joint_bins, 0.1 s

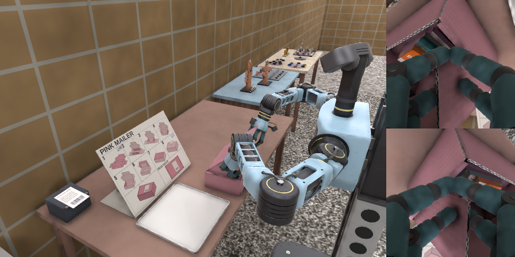R joints 78 60 -78 135 80 -68 -53, 396 -88 116, 24 41 -88, -63 75 18, 0, tips 19 -2 127, 19 8 126, -19 16 130, -19 -1 129. L joints 109 76 -108 137 -89 59 118, 392 160 121, 25 -40 -88, 57 80 -20, 0, tips 19 5 130, 19 -8 131, -19 -4 130, -19 15 130. Torso joints 602. Base. Camera 90 1034 789, 43 -78 -46, -88 -48 -2

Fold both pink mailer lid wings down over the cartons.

128 127 128 128 132 126 129 0 128 121 131 128 134 132 128 134 133 128 120 134 128 128 128 128 128 128 128 0 128 128 128 128 128 128 128 128 128 128 128 128 128 128 128 128
